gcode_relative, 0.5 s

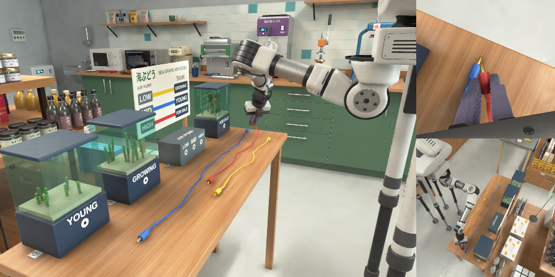R 689 -462 58, 30 -40 -86, -80 -60 0, 13. Base. Camera 287 915 459, 40 -86 -32, -91 -42 -1

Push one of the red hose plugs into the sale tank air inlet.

G91 G1 X25.8 Y8.6 Z2.4 A0.0 B0.2 C28.5 S0.0
